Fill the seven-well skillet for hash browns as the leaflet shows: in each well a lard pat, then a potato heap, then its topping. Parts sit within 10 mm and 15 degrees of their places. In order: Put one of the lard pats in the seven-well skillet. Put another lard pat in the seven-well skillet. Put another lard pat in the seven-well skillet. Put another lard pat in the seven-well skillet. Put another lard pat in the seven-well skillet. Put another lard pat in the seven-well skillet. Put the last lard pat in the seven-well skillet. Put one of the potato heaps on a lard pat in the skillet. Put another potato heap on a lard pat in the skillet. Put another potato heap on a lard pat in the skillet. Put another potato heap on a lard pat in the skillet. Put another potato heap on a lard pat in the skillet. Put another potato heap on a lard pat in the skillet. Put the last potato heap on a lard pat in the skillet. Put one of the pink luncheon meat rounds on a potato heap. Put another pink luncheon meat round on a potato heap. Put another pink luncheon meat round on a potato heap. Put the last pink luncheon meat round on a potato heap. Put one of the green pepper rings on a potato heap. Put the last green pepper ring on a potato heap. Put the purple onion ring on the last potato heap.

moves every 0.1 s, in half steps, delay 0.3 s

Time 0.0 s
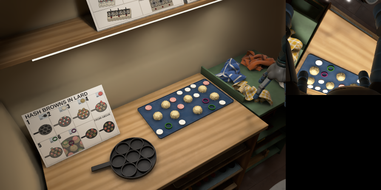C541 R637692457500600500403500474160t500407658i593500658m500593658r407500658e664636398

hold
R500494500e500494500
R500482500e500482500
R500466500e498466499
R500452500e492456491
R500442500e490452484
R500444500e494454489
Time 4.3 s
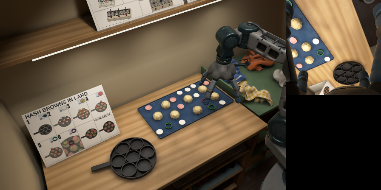C541 R566672447500600500427500432160t500407658i593500658m500593658r407500658e618616404

B547498450
B537498460
B524499473
B511499489
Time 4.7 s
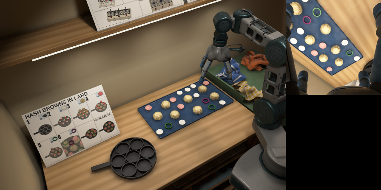C541 R571672480500600500415500447160t500407658i593500658m500593658r407500658e614616428

R498496494
hold
hold
hold
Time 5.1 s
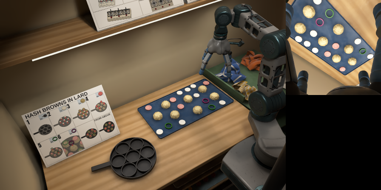C541 R574672491500600500412500453160t500407658i593500658m500593658r407500658e614616439

hold
R490504497t500503500i497500500m500497500r503500500e508504521 B500500500
R479510491t500512500i488500500m500488500r512500500e516510543
R464520484t500512500
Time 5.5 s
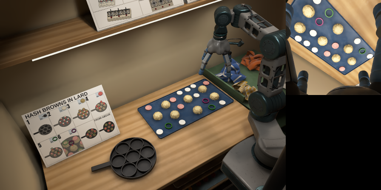C541 R574672491500600500412500453160t500407658i593500658m500593658r407500658e613616439

R450528475t500511499i489500499m500489499r511500499
R441532469t500511499i490500499m500490499r510500499
R438532468t500512500i489500500m500489500r511500500
R439532470t500513500i488500500m500488500r512500500
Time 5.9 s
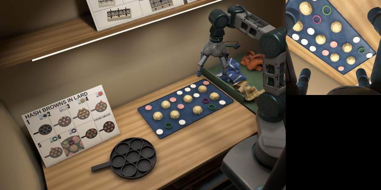C541 R568675489500600500412501453145t500418658i582500658m500582658r418500658e615618446

R440530472t500513500i488500500m500488500r512500500
R440530472t500512500i488500500m500488500r512500500
R442530471t500512500i488500500m500488500r512500500
R442530471t500512500i488500500m500488500r512500500
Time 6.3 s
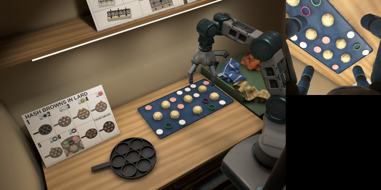C541 R555682482500600500412500453117t500433657i570500658m500570658r430500658e610625452

R440528472t500512500i488500500m500488500r512500500
R440528472t500512500i488500500m500488500r512500500
R440528472t500512500i488500500m500488500r512500500
R440528472t500512500i488500500m500488500r512500500
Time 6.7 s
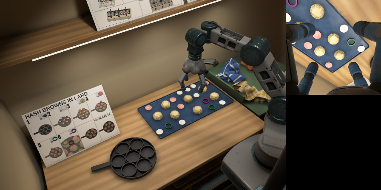C541 R542688476500600500412500453088t500449657i556500658m500556658r444500658e601631454

R440528472t500512500i488500500m500488500r512500500
R441530473t500512500i488500500m500488500r512500500
R441530473t500512500i488500500m500488500r512500500
R440528472t500505500i487500500m500487500r513500500
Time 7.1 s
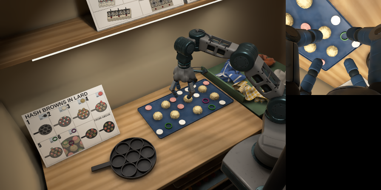C541 R529694470500600500412500453059t500464657i542500658m500542658r458500658e591637454

R440528472t500501500i495500500m500495500r505500500
R440528472t500508496i488500495m500488495r512500495
R443530472t500502500i496500500m500496500r504500500
R445536475t500507497i488500495m500488495r512500495
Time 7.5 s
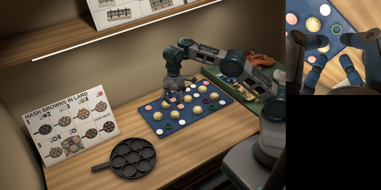C541 R517701464500600500412500453033t500476658i527500658m500527658r473500658e580643453

R449542477t500511494i480500490m500480490r520500490
R456550480t500501500i498500500m500498500r502500500
R463558483t500502499i496500498m500496498r504500498
R471564487t500491505i511500506m500511506r489500506
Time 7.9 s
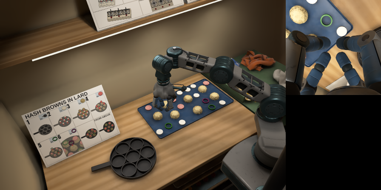C541 R504708458501600500412500453017t500481655i518500655m500518655r482500655e569650452

R479564491
R485550493t500494503i509500504
R492532496r496500502
R497516500
